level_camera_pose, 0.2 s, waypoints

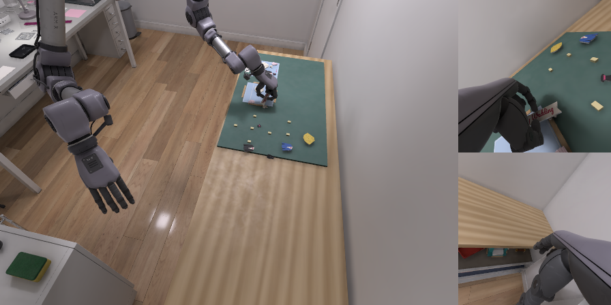R -287 614 347, 0 100 0, 63 0 -78, 96, tips 15 -12 123, 26 105 124, 5 106 125, -16 106 122, -40 102 103. L 200 790 944, 0 100 0, -97 0 26, 7, tips 15 -30 108, 22 -59 110, 5 -44 64, -12 -43 57, -28 -39 52. Base. Camera 1654, 2 79 61, 100 -3 0
R428654337500600500563500422096t500500500i500500500m500500500r500500500l500500500 L550698486500600500403500526007t500500500i500500500m500500500r500500500l500500500 B500500500

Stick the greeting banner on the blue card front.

L539699499500600500400500509000t501495498i500504498
